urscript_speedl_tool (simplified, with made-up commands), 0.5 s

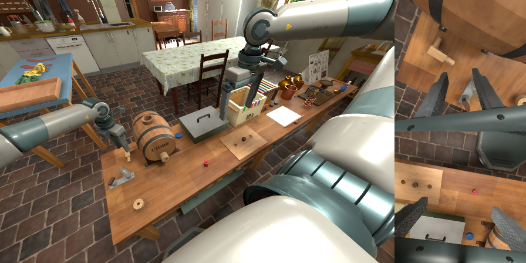R 153 320 417, 0 100 0, -83 0 -55, 128. L -394 572 420, 0 100 0, 92 0 -38, 48. Base. Camera 729, 0 73 69, 100 0 0

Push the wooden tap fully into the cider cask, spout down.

right: speedl(in_tool([0.000, 0.000, 0.000, 0.00, 0.00, 0.00]), a=5)
right: rq_move(0)
left: speedl(in_tool([0.015, -0.060, 0.083, 0.00, 0.00, -0.73]), a=5)
left: rq_move(159)
set_base([0.000, 0.000, 0.000])
